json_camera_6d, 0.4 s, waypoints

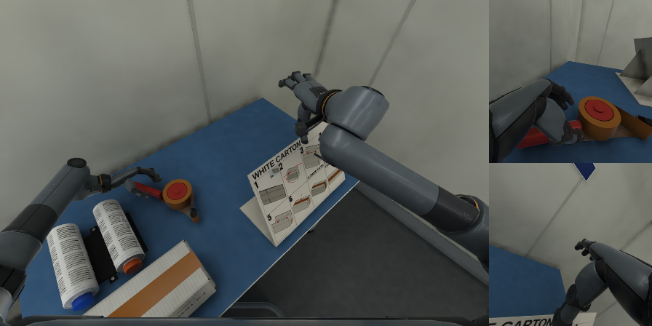R 131 -133 558, -10 25 96, -23 -95 22, 96, tips 17 -37 106, 32 130 106, 6 131 108, -20 131 104. L -343 88 777, 69 54 48, -29 82 -50, 52, tips 17 -12 124, 27 -81 125, 6 -81 125, -16 -81 121. Base. Head 0 52. Camera 1517, 0 -62 -78
{"right": {"position": [0.131, -0.133, 0.558], "rotation": [-0.968, 0.202, -0.151, -0.232, -0.948, 0.220], "gripper": 0.096, "thumb": [0.017, -0.037, 0.106], "index": [0.032, 0.130, 0.106], "middle": [0.006, 0.131, 0.108], "ring": [-0.020, 0.131, 0.104]}, "left": {"position": [-0.343, 0.088, 0.777], "rotation": [0.667, -0.204, -0.717, -0.290, 0.815, -0.502], "gripper": 0.052, "thumb": [0.017, -0.012, 0.124], "index": [0.027, -0.081, 0.125], "middle": [0.006, -0.081, 0.125], "ring": [-0.016, -0.081, 0.121]}, "base": [0.000, 0.000, 0.000], "head": [0.001, 0.902]}

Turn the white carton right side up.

{"right": {"position": [0.132, -0.133, 0.558], "rotation": [-0.968, 0.202, -0.151, -0.232, -0.948, 0.220], "gripper": 0.096, "thumb": [0.017, -0.037, 0.105], "index": [0.032, 0.130, 0.105], "middle": [0.006, 0.131, 0.107], "ring": [-0.021, 0.131, 0.105]}, "left": {"position": [-0.343, -0.010, 0.653], "rotation": [0.664, -0.206, -0.719, -0.290, 0.815, -0.501], "gripper": 0.052, "thumb": [0.017, -0.012, 0.124], "index": [0.026, -0.081, 0.125], "middle": [0.006, -0.082, 0.124], "ring": [-0.015, -0.081, 0.121]}, "base": [0.000, 0.000, 0.000], "head": [0.001, 0.904]}
